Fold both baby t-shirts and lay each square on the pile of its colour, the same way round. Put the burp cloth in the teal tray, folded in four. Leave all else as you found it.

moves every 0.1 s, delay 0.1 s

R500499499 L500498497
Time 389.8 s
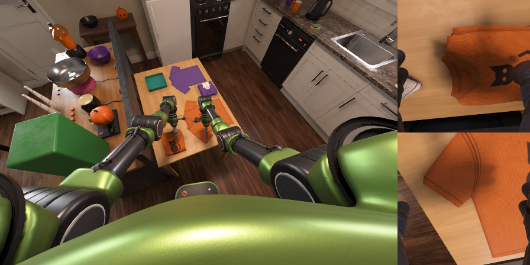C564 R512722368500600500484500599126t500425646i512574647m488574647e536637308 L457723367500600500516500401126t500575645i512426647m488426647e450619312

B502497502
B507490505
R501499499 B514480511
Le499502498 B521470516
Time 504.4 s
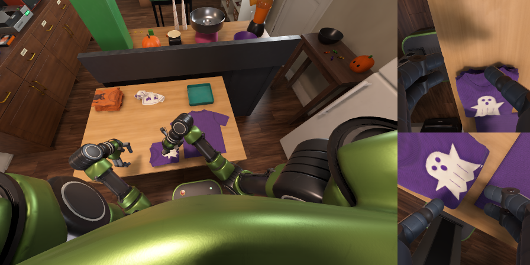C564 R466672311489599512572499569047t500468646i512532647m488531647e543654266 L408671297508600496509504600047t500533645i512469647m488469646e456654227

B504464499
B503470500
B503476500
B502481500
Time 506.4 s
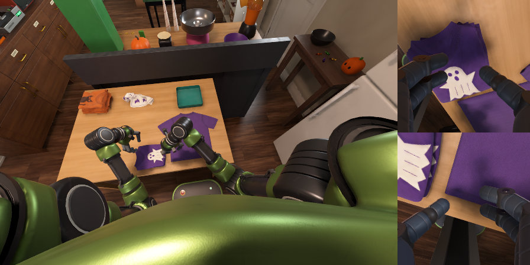C564 R465677310494600507586502550030t500477644i512524645m488524645e545655264 L416673320501600498538501593034t500526645i512475647m488474646e446655237

R499512495497514499500t500497502i500500501m500500502 L522507546502519501500t500501500i500501500m500500501
R498512496497514499500t500501500i500498500m500499500 L524508546501519501500t500497499i500503499m500503499
R498513496497513499500t500498502i500500501m500499501 L525511545501519500500t500500501i500500501m500501500
R498513496497513499500t500499500i500501500m500501500 L525514543501519500500t500497500i500502500m500502500
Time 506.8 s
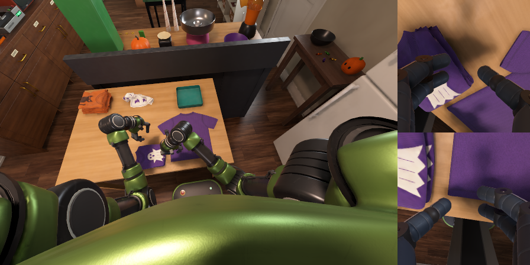C564 R464681309496600504593502537030t500477645i512523646m488524646e546655262 L422676335499600499556501583031t500525645i512477646m488476646e442655246

R499513496497512498500t500502500i500498500m500498500 L525518541501519500500t500500501i500501500
R499512496498512498500t500501500i500499500 L526520540501519500500t500497499i500504499m500503500
R499512496498511499500t500503500i500498500 L526521536501518500500t500500501i500501500m500501500
R498511496499509499500t500506498i500495499m500495499 L524520532501516499500
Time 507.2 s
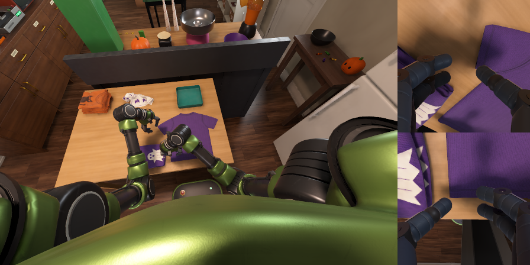C564 R463686307499600501598501521028t500478645i512523646m488523646e548655261 L432684351499600500575501566027t500522645i512479646m488478646e440653260

R499509497499507499500t500499500i500499500m500499500 L520517525500512499500t500501500
R499506497500505499500i500501500 L515513519500509500500i500499500
R500504498500503500500m500502501 L509507510
L504503504501503500500
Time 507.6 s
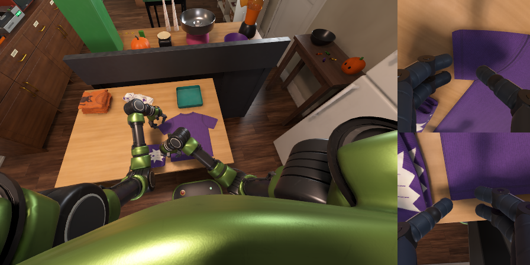C564 R463689306500600500599500514027t500477645i512522646m488521646e548655260 L437689359499600499583501556028t500523645i512478646m488478646e440651266

hold
hold
hold
hold
R501504499 L501504499500499500500
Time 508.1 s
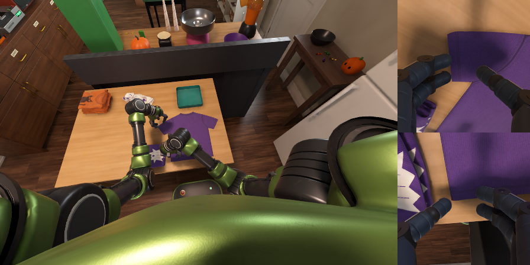C564 R463689306500600500599500514028t500477645i512522646m488522647e548655260 L437689359500600500583500555028t500523645i512478646m488478646e440651266

R501509499 L501509499
R501517498500500499500 L502516499500499499500
R501521498 L502521500
R501523498500500499500 L502523500500499499500
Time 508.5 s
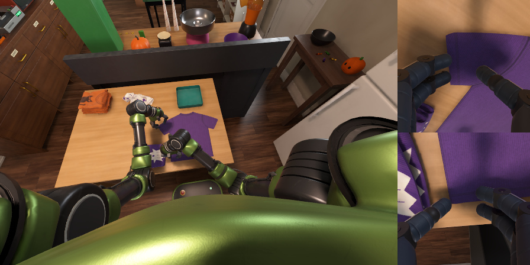C564 R463693306500600500599500514028t500477645i512522646m488522647e549655260 L438693359500600500583500556028t500523645i512478646m488478646e440651266

R501521499 L502522500
R501517499 L502516500
R501511499 L501511500
R501507499 L501506500501500499500
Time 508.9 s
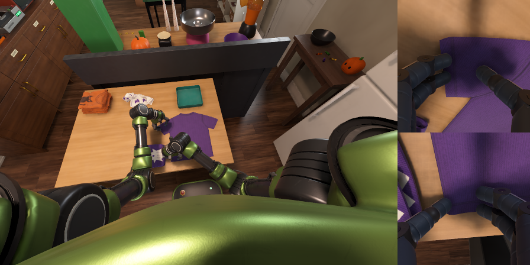C564 R463701306501600500599499514028t500477645i512522646m488522647e550655259 L438701359501600500582499557028t500523645i512478646m488478646e440651265

R500504499 L501503499
L500502499
R500501499500500499500
hold
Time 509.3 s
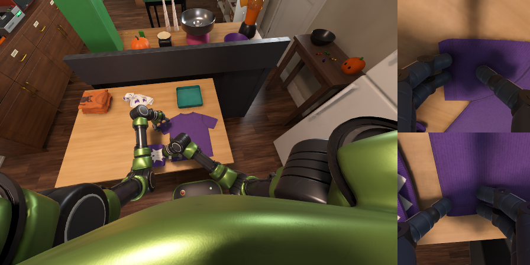C564 R463702306501600500599499514028t500477645i512522646m488522647e550655259 L438702360502600500582498557028t500523645i512478646m488478646e440652265

hold
Ri500500501
Li500499501
Rt500502500i500497500m500498500 Lt500498501i500502501m500502501
Rt500506499i500495499m500495499 Lt500494498i500504499m500505499
Rt500512496i500491497m500490497 Lt500486495i500511497m500511497
Rt500515494i500488496m500487496 Lt500483494i500513496m500513496
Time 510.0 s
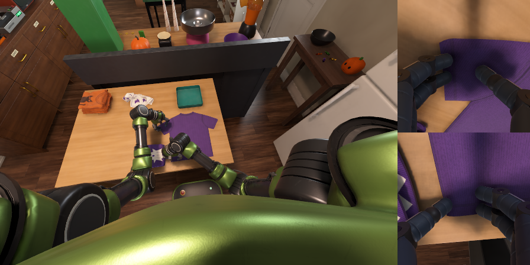C564 R463702306502600500599498514025t500479645i512521646m488521646e549655259 L438702360502600500582498557025t500522645i512479646m488480647e440651265

Rt500509497i500492498m500492498 Lt500491497i500508498m500508498
Rt500503500i500497500 L501499499t500497500
Rt500498502m500500501 Lt500502502i500500501m500500501
Rm500500501 Lt500503503i500499502m500498502
Rt500499501i500500501 Lt500503502
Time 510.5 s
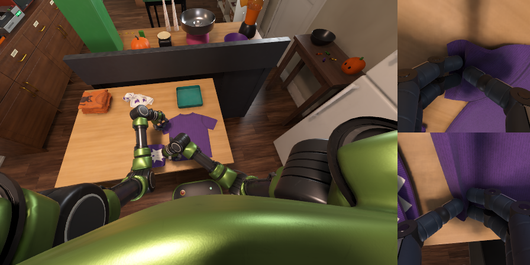C564 R463702306502600500599498514005t500489642i512512644m488511644e550655259 L438702360502600500582498557004t500510643i512489645m488489645e440652265

Rt500501500i500499500m500499500 Lt500501501m500500501
Rt500506498i500495499m500495499 Lt500497499i500503499m500503499
Rt500509497i500493498m500493498 Lt500495499i500504499m500504499
Rt500514493i500488495m500488495 Lt500490496i500508497m500508497
Rt500515493i500487495m500487495 Lt500489494i500509496m500510496
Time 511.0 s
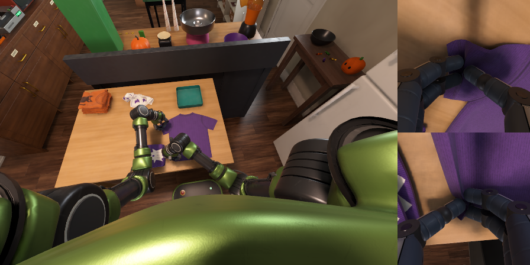C564 R463702306502600500599498514000t500494641i512508644m488508644e550655259 L438702359502600500582498557000t500508642i512492644m488492644e440652265

Rt500514493i500488495 Lt500487493i500511495m500512495
Rt500516491i500486494m500485493 Lt500486493i500513495m500513495
Rt500519489i500484492m500483492 Lt500483491i500515493m500515493
Lt500483490i500516492m500516492
Ri500484492 Lt500482489i500517491m500516491
Rm500483491
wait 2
Lm500514493
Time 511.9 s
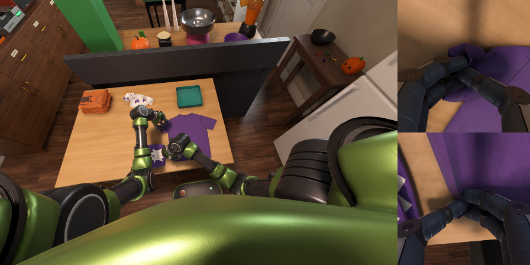C564 R463702306502600500599498514000t500495641i512506644m488506644e550655259 L438702360502600500582498557000t500501640i512495644m488498643e440652265

Lt500484491
hold
hold
Lt500484490i500518491
Lm500515492
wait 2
R501498499 L500495499500501500500t500483490
R501496499 L501490499500502501500
R501493499 L503483499500504501500
R501492499 L505479498500506500500
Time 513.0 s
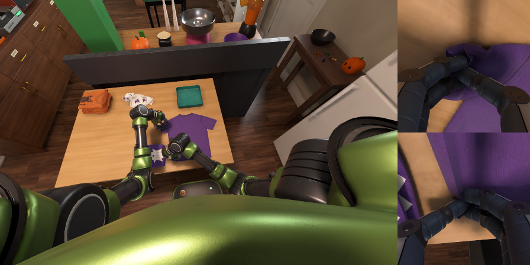C564 R463701306502600500599498514000t500495641i512506644m488506644e550655259 L438700359501600500583499556000t500500640i512495644m488498643e440651265

R501491500500500501500 L507477498500508501500m500515492
R502492500500500503500 L509478499500509502500i500518490
R503493500500500504500 L511479500499509504500
R504494499500500505500 L512481500499508504500
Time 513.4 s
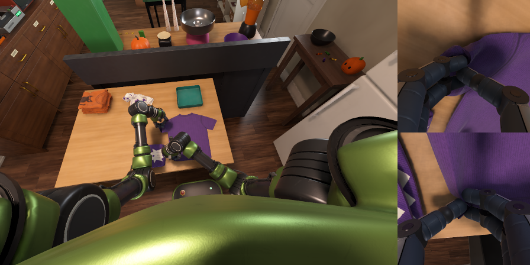C564 R463699306501600500599499514000t500495641i512506644m488506644e550655259 L440694359500600500587500549000t500500640i512495645m488498643e440651266

R504495499499500504500 L511485500499506504500
R503497499499500503500 L509490499499505503500
R502498499500500502500 L506494499
L503497499500501501500
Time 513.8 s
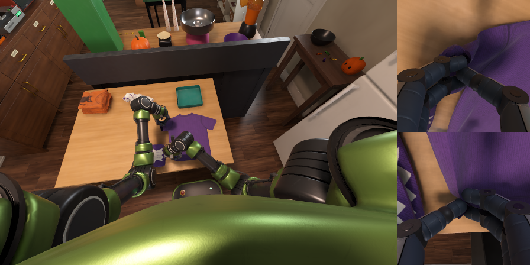C564 R464697306495600499599505514000t500495641i512506644m488506644e552655257 L444688359495600499591505541000t500500640i512495645m488498643e441650269

hold
hold
hold
hold
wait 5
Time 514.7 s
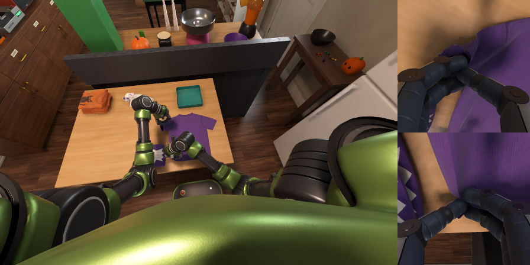C564 R464697306495600500599505514000t500495641i512506644m488506644e553655257 L444688359495600499591505541000t500500640i512495645m488498643e441650269

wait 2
R502499500500500501500 L505496500500502501500
R503498500 L511493500500505502500
R506496500499500503500 L519489501499508503500
R507495500499500503500 L524488501499511504500
R509496500499500504500 L528488502498512504500
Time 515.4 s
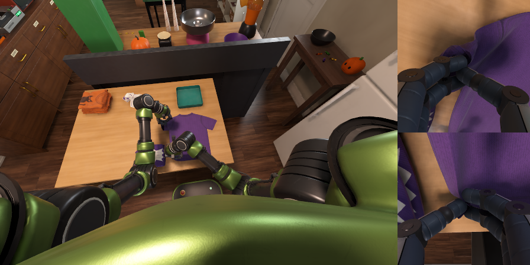C564 R465696306494600499599507514000t500495641i512506644m488506644e554655257 L447686360493600499593507536000t500500640i512495645m488498643e442650270

R510497500500500505500 L530491502498513504500
R510497500500500506500 L530494502498513504500
R511498500500500506500 L530497502498513504500
R511500500499500506500 L530501502497513504500
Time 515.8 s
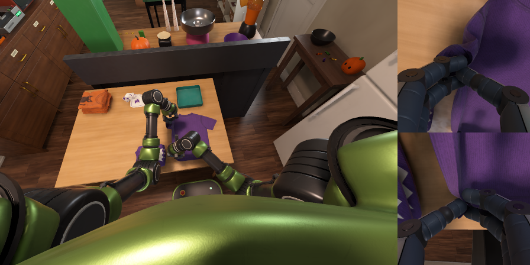C564 R468695307487599498598513514000t500495641i512506644m488506644e558655253 L458683361487599498597513520000t500500640i512495644m488498643e446648275

R511501501499500506500 L530504502497513504500
R512502501499500507500 L529508502497512504500
R511502501499500508500 L529510502498512504500
R511502500499500508500 L527512502498511504500
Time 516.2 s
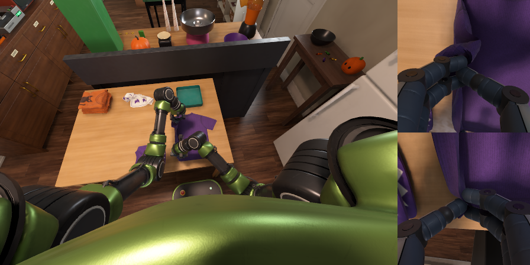C564 R471695307480598497597520513000t500495641i512506644m488506644e560655250 L467684362482598497598518506000t500500640i512495644m488498643e450646279

R510502500499500508500 L527514502497511504500
R510504500499500507500 L525516503497510504500
R509505500499500507500 L523518502497509504500
R508506500499500506500 L520519502498508504500
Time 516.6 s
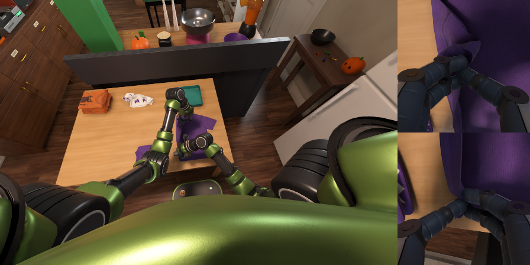C564 R475696307471596496595530513000t500495641i512506644m488506644e563654246 L476689363477597496597523492000t500500640i512495644m488498643e454644283

R506505500500500506500 L517519501498506503500
R504504500500500504500 L513516501499505503500
R503503500500500503500 L508512500
R502502499 L504507499500502501500
